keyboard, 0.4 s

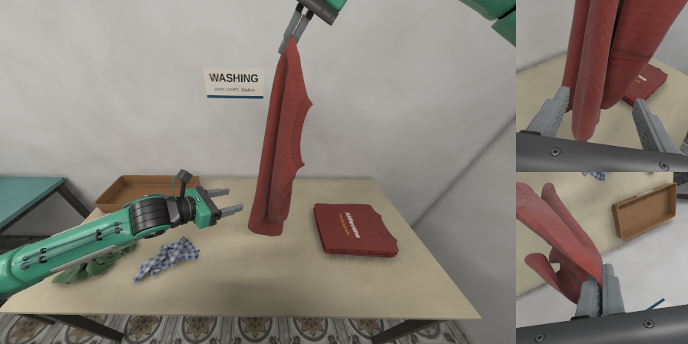R 60 21 464, -44 88 17, -89 -45 6, 3. L -79 385 355, 74 35 57, 60 1 -80, 70. Base. Head 0 38. Camera 1608, 0 62 79, 100 0 0

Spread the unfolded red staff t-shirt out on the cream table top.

R> a7 r1 w19 x3 L> d30 r6 s5 k1 q12
